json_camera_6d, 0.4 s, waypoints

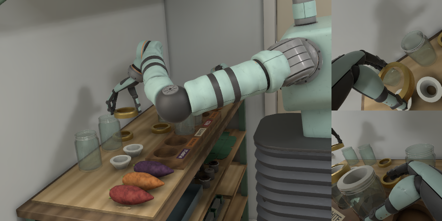R 107 -27 1526, -14 74 -66, -97 2 24, 81, tips 13 -11 103, 18 89 104, 4 90 105. L -127 -2 1259, 8 95 29, 99 -5 -13, 72, tips 12 2 105, 18 -81 106, 4 -82 106. Base. Camera 539, -9 -95 -30
{"right": {"position": [0.107, -0.027, 1.526], "rotation": [-0.190, -0.676, -0.712, -0.971, 0.023, 0.238], "gripper": 0.081, "thumb": [0.013, -0.011, 0.103], "index": [0.018, 0.089, 0.104], "middle": [0.004, 0.090, 0.105]}, "left": {"position": [-0.127, -0.002, 1.259], "rotation": [0.114, -0.297, 0.948, 0.990, -0.045, -0.134], "gripper": 0.072, "thumb": [0.012, 0.002, 0.105], "index": [0.018, -0.081, 0.106], "middle": [0.004, -0.082, 0.106]}, "base": [0.000, 0.000, 0.000]}

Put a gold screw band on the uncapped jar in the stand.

{"right": {"position": [0.104, -0.003, 1.510], "rotation": [-0.166, -0.743, -0.648, -0.976, 0.030, 0.216], "gripper": 0.081, "thumb": [0.013, -0.007, 0.104], "index": [0.018, 0.088, 0.105], "middle": [0.004, 0.088, 0.105]}, "left": {"position": [-0.057, -0.032, 1.323], "rotation": [0.142, -0.303, 0.942, 0.986, -0.041, -0.162], "gripper": 0.057, "thumb": [0.014, -0.015, 0.106], "index": [0.017, -0.067, 0.108], "middle": [0.004, -0.079, 0.106]}, "base": [0.000, 0.000, 0.000]}
